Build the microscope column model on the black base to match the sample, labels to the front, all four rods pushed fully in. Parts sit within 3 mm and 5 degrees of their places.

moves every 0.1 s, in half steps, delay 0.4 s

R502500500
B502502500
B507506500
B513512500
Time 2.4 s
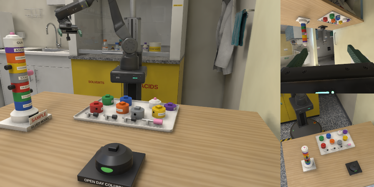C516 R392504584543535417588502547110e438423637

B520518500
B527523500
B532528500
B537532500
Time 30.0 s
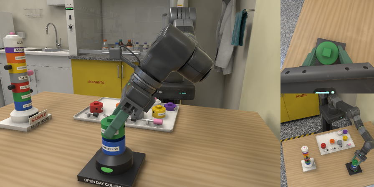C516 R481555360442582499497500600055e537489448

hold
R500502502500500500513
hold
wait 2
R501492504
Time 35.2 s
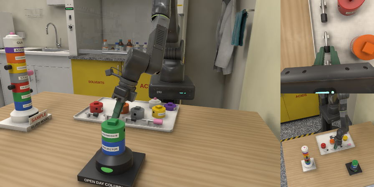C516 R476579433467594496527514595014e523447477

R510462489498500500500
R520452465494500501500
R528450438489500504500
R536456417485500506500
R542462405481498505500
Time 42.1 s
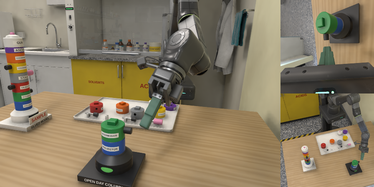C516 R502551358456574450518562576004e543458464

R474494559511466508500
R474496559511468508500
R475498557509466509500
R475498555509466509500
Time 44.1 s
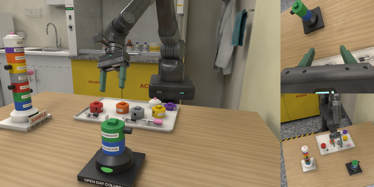C516 R475546419500581441411527537070e518430501

R474510550498464512500
R474510550498466512500
R476512551498466510500
R476516549496464510500
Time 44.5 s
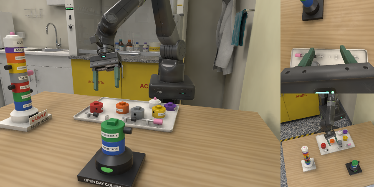C516 R469549430509581442403519512070e511431505

R474518547496464510500
R474520548496466510500
R473530552494466509500
R474540550494468509500
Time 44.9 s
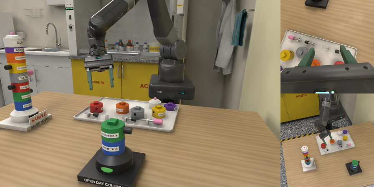C516 R462551441517581445402511485070e504433508

R482550534497480506500
R494552513500490502500
R499532504
R502510502
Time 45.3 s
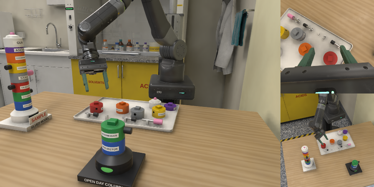C516 R456557452526581448409503459070e495437510

hold
hold
hold
hold
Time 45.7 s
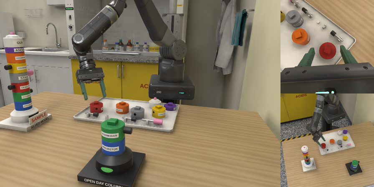C516 R453567456530581450414501449070e487443508

R502498500
R502498498
hold
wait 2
R507528497
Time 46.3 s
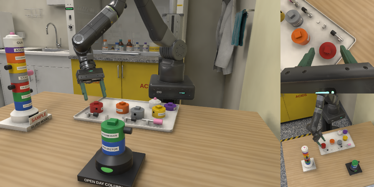C516 R453567456530581450414501450070e487443508

R509554491498502502500
R508554491
R507538495
R505518497
hold
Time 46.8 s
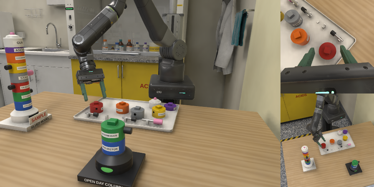C516 R454569456530581449414500450070e486445507

R502498502
hold
R502498502500500500460
R502498500500500500460
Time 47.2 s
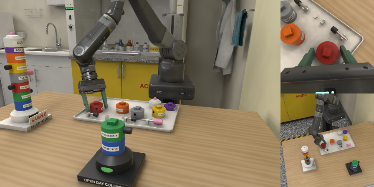C516 R455578454529581449413500450070e482450503

R502498500500500500460
hold
R502498502500500500460
R502498502500500500490
R502494502500500500490
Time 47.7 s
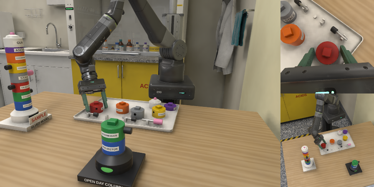C516 R455578454529581449413500451068e482450503

R502474502500500500490
R502452498
R507436481500510502500
R512432463500520500500
R514442452500528500500
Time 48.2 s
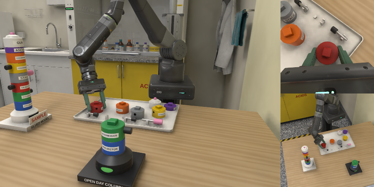C516 R455578454529581449413500450055e483450503

R515458448500534500500
R515466448500536500500
R515470446498536500500
R515472446498538500500
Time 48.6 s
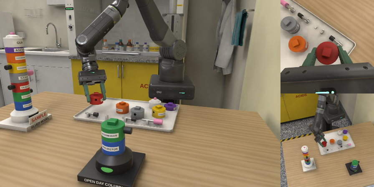C516 R456566450525581447410500457055e491442506

R515474446500538500500
R515476446500536502500
R515478446500536502500
R514480450500536500500
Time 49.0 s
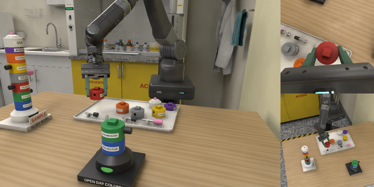C516 R459558437510581442401500483055e501436504

R514482452500534500500
R513484458500530500500
R512484461498528500500
R511486467498524500500
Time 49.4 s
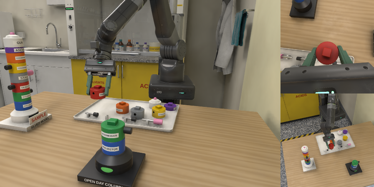C516 R462553425493581442401499511055e511434500

R511488469500522500500
R509490469500522500500
R511488467498522500500
R512488465498526502500
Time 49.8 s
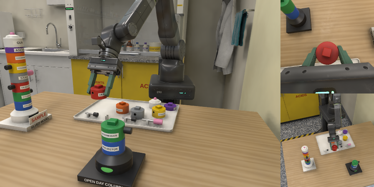C516 R464550415480581445406500534055e519434495

R513486459498530502500
R516486452498532500500
R515484448498536500500
R516484448500538500500
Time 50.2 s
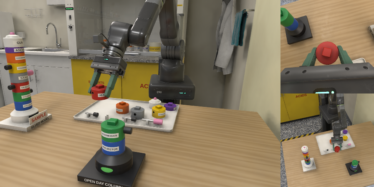C516 R466548407471581449413500549055e522436490

R516484448500538500500
R518486448500536500500
R519488446498536502500
R517488446498536502500
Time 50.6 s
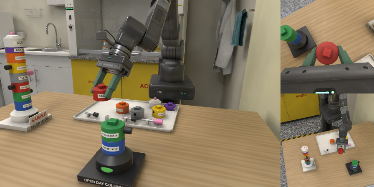C516 R469545397459581458428500569055e526440484

R518488448500536500500
R518488448500538500500
R519490446500538500500
R522492441500536500500
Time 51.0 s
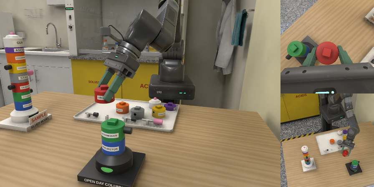C516 R473543384449581471450500587055e531447474

R522496439500532502500
R520508449498522502500
R514518462498510502500
R507510481500504500500
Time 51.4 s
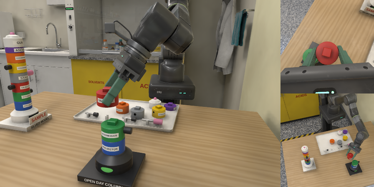C516 R477541372443581487477500597055e535461462

hold
hold
hold
hold
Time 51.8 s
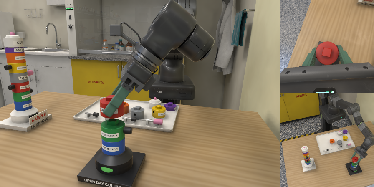C516 R481543360441581497495500600055e538482450

hold
hold
R499500504
hold
hold
